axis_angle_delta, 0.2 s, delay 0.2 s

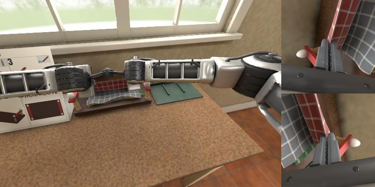R 559 66 110, 76 19 -62, 60 15 79, 2. L 516 232 110, 76 19 -62, -60 -15 -78, 3. Base. Head 2 42. Camera 124 3 406, 74 3 -67, 3 -100 0

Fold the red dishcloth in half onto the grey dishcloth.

right position: -2.6 -0.8 -2.3; rotation: 0.24 -0.97 0.04 3.8; gripper: 0.0
left position: -2.6 -0.6 -2.3; rotation: 0.24 -0.97 0.06 4.0; gripper: 0.6
base: 0.0 0.0 0.0
